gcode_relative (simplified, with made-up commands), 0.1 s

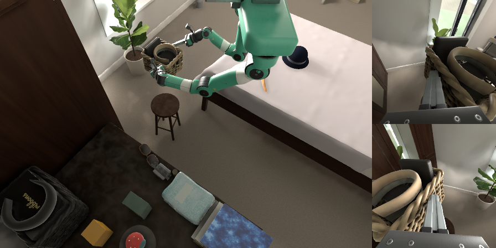R 397 -293 1153, 90 -1 -44, -13 -96 -24, 0. L 515 -121 1155, 36 -82 -44, -83 -49 25, 0. Base. Camera 302 904 2243, 0 -49 -87, -100 -1 1

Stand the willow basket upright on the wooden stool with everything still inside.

T1 G91 G1 X-0.1 Y0.0 Z-9.1
T2 G91 G1 X0.4 Y0.1 Z-9.1
